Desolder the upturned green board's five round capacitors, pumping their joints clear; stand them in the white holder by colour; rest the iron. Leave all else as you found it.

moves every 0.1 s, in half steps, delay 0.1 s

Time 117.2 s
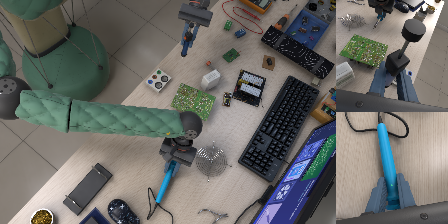C568 R521756297481586452407501538019e406685333 L532714400475555421404497528018e551675570

R497508501
hold
R496500501500500500527
hold
hold
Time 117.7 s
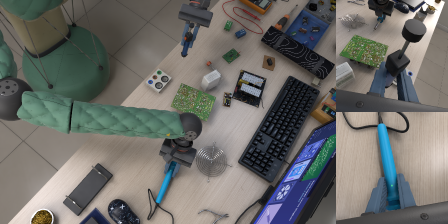C568 R521758297481585452407501537025e406686333 L532714400475555421404497528018e551675570

hold
hold
hold
R502484507
R505468517
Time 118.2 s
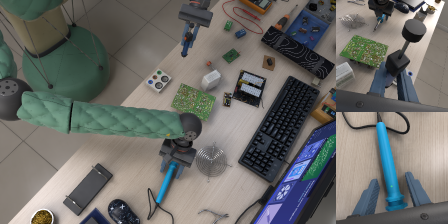C568 R521758297481586452407501538046e406686333 L532714400475555421404497528018e551675570

R509444529e524480515
R508426535501502498500
R501412532505508498500
R483412528510516495497
R457430531521530489500e477490487
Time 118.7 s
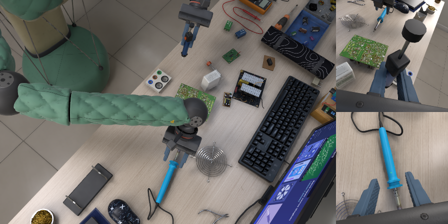C568 R522742305480587454409501541046e407679334 L532714400475555421404497528018e551676570

R433458537531546484500e452506474
R421472541538554482500e438522467
R422474544540556483500e434532465 L496496499e502500488
R424474545540556483500e430538466 L491496495503500503500
R426472545540556483500e421540467 L478496485507502509500
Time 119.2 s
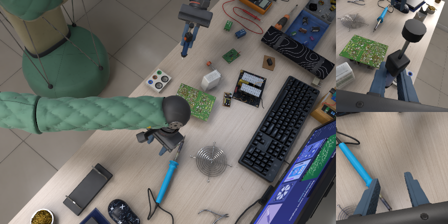C568 R506732314482598488433496574043e391678326 L532714400475555421404497528018e551675570

R425472543541556481500e410538467 L448498462520506522500
R427472542541556481500e407540470 L422498439533508533500
R428470540541558481500e399540474 L405496423541510540500
R430470540540556483500e397542479 L402496424540510542500
R429466542541556481500e387544482 L403498426539510544500
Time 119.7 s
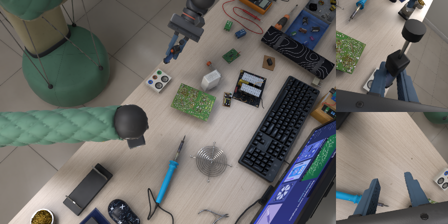C568 R488725325502596526473475593043e364686317 L516714387456564437410466529018e554670550

R431462543541556481500e379538488 L405490427537510543500
R431464538541556481500 L405492429538510542500
R433466537541556481500 L407494430538510542500
R434462535541556481500 L406488425539510544500e477530353
R434464535539554480500 L409490428538510542500
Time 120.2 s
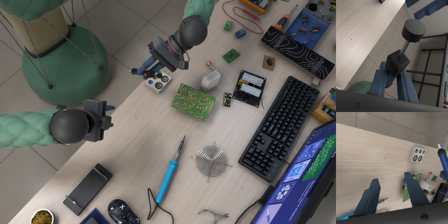C568 R470716334536580548511445583043e330694314 L492713367427558464434427517018e553673515

R434462533539554480500 L411488429538510542500
R434462533539556480500 L411490429537510543500
R435462532539556480500e368504539 L411488429537510543500e448558362
R436464530538554482500 L415486430536508541500
R449470522529540485500 L435486446527506531500
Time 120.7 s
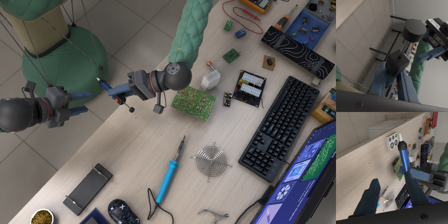C568 R453707342571555545533419548043e293697321 L469711347407534488467406492018e544683482

R467480515521526490500 L457492465518504521500
R486488510510514495500 L482494485510502512500
hold
L501496503
hold
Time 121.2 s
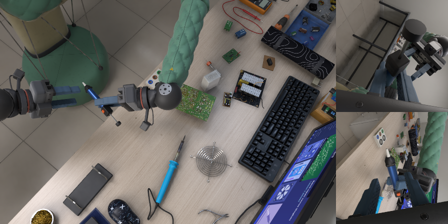C568 R447704344581545538535412532043e278696327 L461710341403522494480404481018e537689469

R499496504
hold
hold
hold
R502498505 L501496504
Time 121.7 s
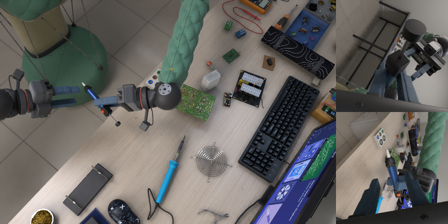C568 R447704344581545538535412532043e278696327 L461709340403522494480404481018e537689468

R504498506 L502496505
L504496506
hold
hold
hold
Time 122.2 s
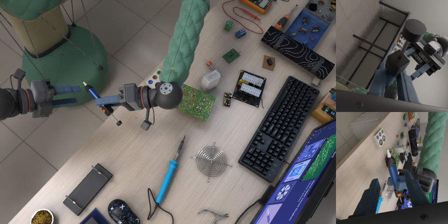C568 R448704344581545538535412532043e279696327 L462709341403522494480404481018e538689469

R519506511
R538514518499500502500
R549520524499502504500
R545518523497502503500
R534514519
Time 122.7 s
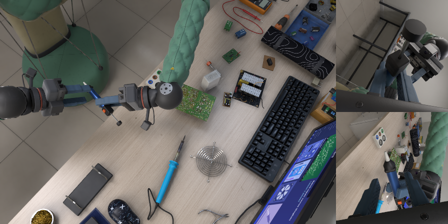C568 R455708347580547537536413532043e285697324 L462710341403522494480404481018e538689469

R521508512
R508502507
R502498505500500500460
R501496504500500500460
R501498504500500500460
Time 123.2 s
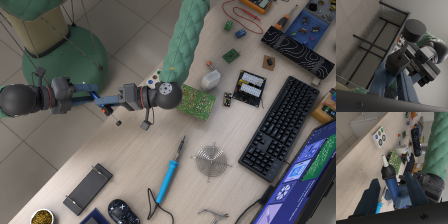C568 R459710349580547537537413533043e290698322 L461709341403522494480404481018e538689469

R499498502500500500462
R499496502
hold
hold
hold
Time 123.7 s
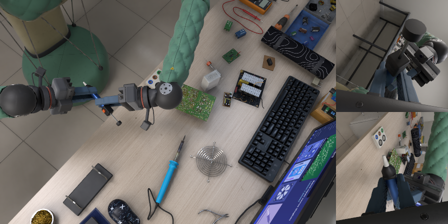C568 R459710349580547537537413533018e290698322 L462709341403522494480404481018e538689469

hold
hold
hold
R497496501
Re507498498
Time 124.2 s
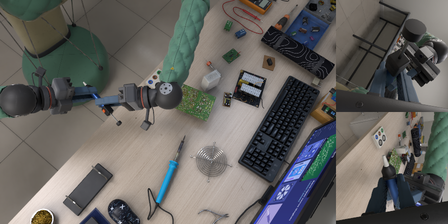C568 R459710349580547537537413533018e290698322 L462709341403522494480404481018e538689469

hold
hold
R499496504 L501498504498500499524
hold
hold
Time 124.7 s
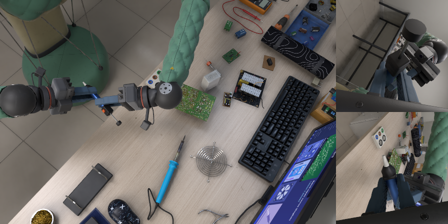C568 R459710349580547537536413533018e290697322 L461709341403522493480404482018e538689469

hold
L499496504500500500500
hold
L503496503
L522492504
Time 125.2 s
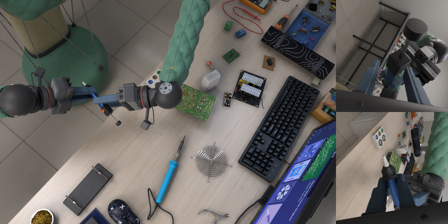C568 R459710349580547537537413532018e290697322 L461709341403522494480404482042e538689469

L543488505498500499500
R501498503497498501500 L565482509490500498500
R500500500496494501500 L574480514476502495500
R499508491485480499500 L561484518456504492500e511516521
R498518482475466499500 L539490521440504489500e514522524
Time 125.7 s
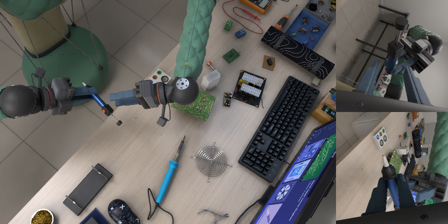C568 R459710349579548538536414536018e290697322 L475706343403523492477403493042e540689473

R496526475468456499500 L526492522433504486500
R497526473467456498500 L525492524430504487500
R497526473467456498500e548508486 L523492523430504487500
R497526473464456500500 L523492523428504486500
R497524473464456500500 L523490523431504485500
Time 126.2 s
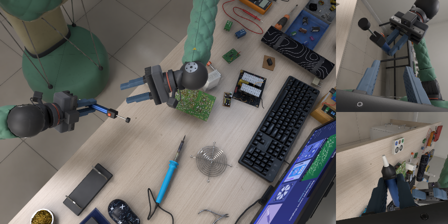C568 R458717342563559550514428568018e297701320 L482705348406527480467419549042e545696484

R497526473464454500500 L525490524431506485500e508548531
R496528471466454500500 L525490524432506483500e507544528
R496528471466456500500 L523492523432506482500e505544527
R496528471467456498500 L523492523433506480500e503550527
R496522471467456498500 L523490523435504478500e502546524
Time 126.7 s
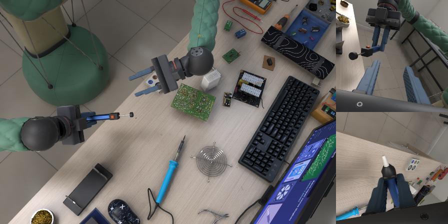C568 R457725334543575551482452586018e308701317 L489704353409526468461469587042e548706495

R496524469466456500500 L525492524434504478500e501548526
R497524467466456500500 L525490524434504476500e501542526
R497528467464456500500 L525492524436504472500
R497528467465456498500 L523490523436504470500
R497524467467458498500 L524490522436502470500
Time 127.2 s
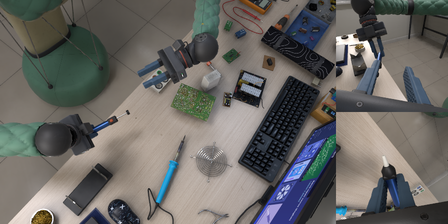C568 R456733325525588540447478582018e317701315 L495702359413525457465530589042e550716505

R499526468468458499500 L526492522435502468500
R500528472472462500500 L526492522438502467500
R500534477475468499500 L523490523438500465500e495540526
R499538485483480500500 L523490523440500467500e494540528
R499542491490488498500 L525488524438500467500e491546524
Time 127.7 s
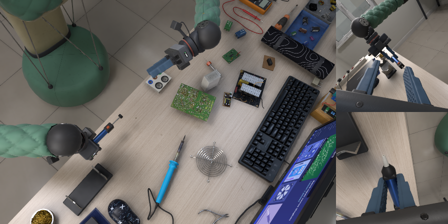C568 R456741317515596524422497563018e322701315 L501700364420523444483580557042e549726514

R499546497494494500500 L526490522438500467500e487554519
R500548500 L524490522441500468500e486554516
R501538503 L517492517456500475500
R499524502 L510494512470500483500
L505494508484500492500
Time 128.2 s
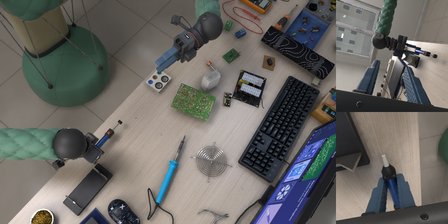C568 R456753316514597521420499560018e322705315 L507699369425515435508599513042e547737521

hold
R501496503
L499496502500500500500
hold
hold
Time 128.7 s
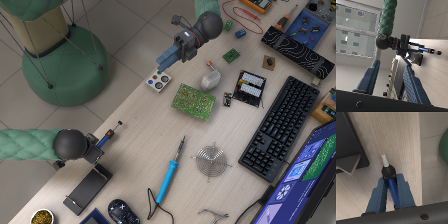C568 R456754316514597521420499560018e322706315 L507699369426514435511599509042e547739522

hold
hold
hold
L497498503
hold
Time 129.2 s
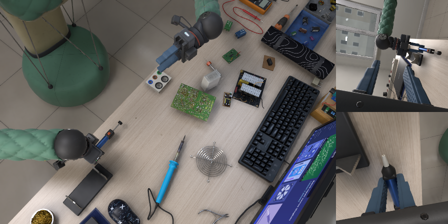C568 R456754316514597521420499560018e322706315 L507698369426514435511599509042e547739522

hold
L501496503
hold
R499502504501500498500
R499510504501498498500
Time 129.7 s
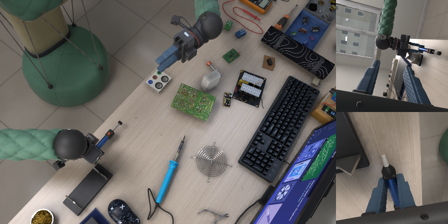C568 R456754316515597521420499560018e322706315 L507699369425514435511599509042e547739522

R499518502499498497500e506508500
R501520503
R501514503
R501510503
hold
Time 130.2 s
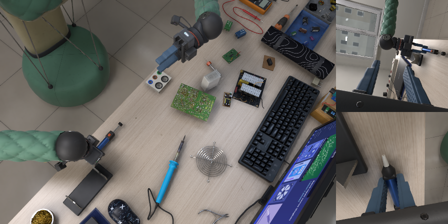C568 R456759316516596521420500559018e321707315 L507699369426514435511599509042e547739522

hold
R499496502501500498528
hold
R499498504500500500500
hold
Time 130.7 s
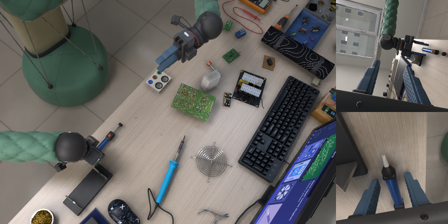C568 R456759316517596521420501559046e321707316 L507699369425514435511599509042e547739522

hold
hold
R498482499
R496464494
R491438490
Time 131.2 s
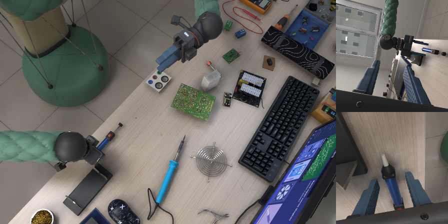C568 R456758316516596521420500559046e321707315 L507699369425514435511599509042e547739522

R489416490500500500540 L500496506
R496400494500502500540e517468495 L501496520
R509398503499504502540e525464494 L507498534500500500474
R539416523497516503540e554468492 L511498551
R567450539496528505526e577482492 L512498560
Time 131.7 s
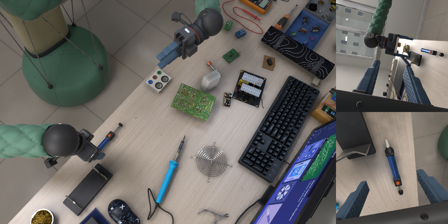C568 R456736314516596521421500561086e321700315 L508698373426514435511599509042e547739525

R593476553495538507500e605492494 L515498565
R603488557495544509500e614490497 L513496564
R607496563493546508500e627490502 L513498564
R605494562493546508500e625492507 L511498564
R607494563493546508500e631490514 L513496562e497500526
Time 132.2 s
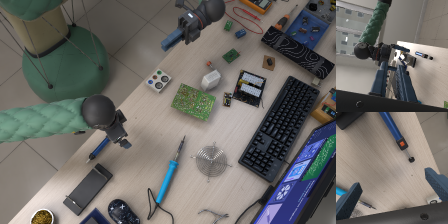C568 R480732328515598510448499586110e344695314 L511699389426514435511599509016e547739540

R603494561493546508500e631486520 L510498559e496504545
R605496562495546509500e635490526 L508500548
R606492560495546509500e636488535 L505496534
R602494559493544508500e638488542 L499498515
R601496561493544506500e633488549 Le499506491
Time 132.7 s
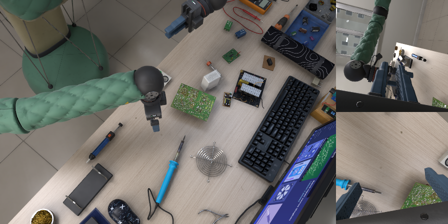C568 R508731344509600500487502599110e376690320 L514699401426514435510599509016e546739553

R603496561493546506500e638484559
R601498561493546508500 L496500501
R599490560493544508500
R592500557493542506500
R568520542496532505500
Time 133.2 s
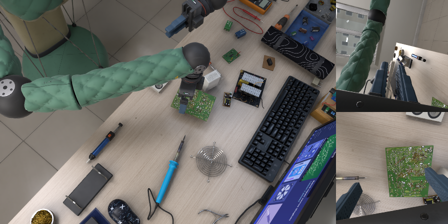C568 R535731360499600492526508596110e409685335 L514699401425514435510599509016e546739553

R544540527497520501500e563522544 L496496499
R517546511498510499500 Le498506493
R503536503e520524514
R496522499
R498500499
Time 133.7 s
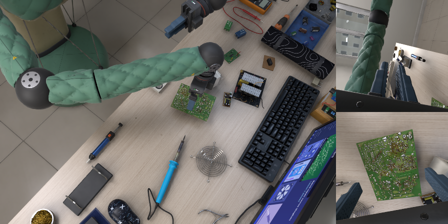C568 R543740365496599490539511592110e421689343 L514699401425514435510599509016e546738553

hold
hold
hold
hold
hold
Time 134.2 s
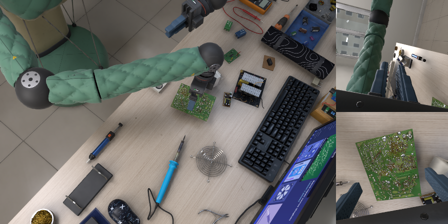C568 R543740365496599490539510592110e421689343 L514699401425514435511599509016e546738554

R496496499 L496496499
R494498498 L494496498
R494498498
hold
hold
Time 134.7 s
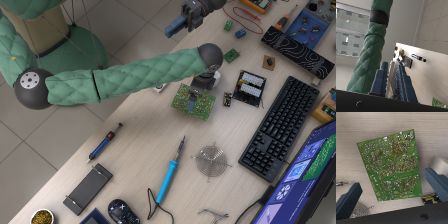C568 R543741364496599490539510592110e420689343 L513699401425514435511599509016e546738553

R497514501
R498532499
R497542497501500503500 L496498499
R497534497
R495518496500500500500
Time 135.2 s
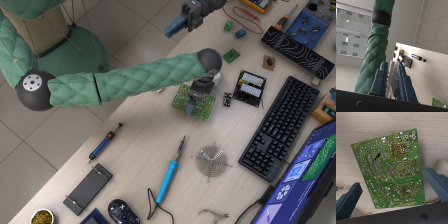C568 R543747364495599491538510592110e421692343 L513699401425514435511599509016e546738553

R495506496
R495502496503500497500
R496504499508500496500
R496506499510500497500
R498508499510500495500
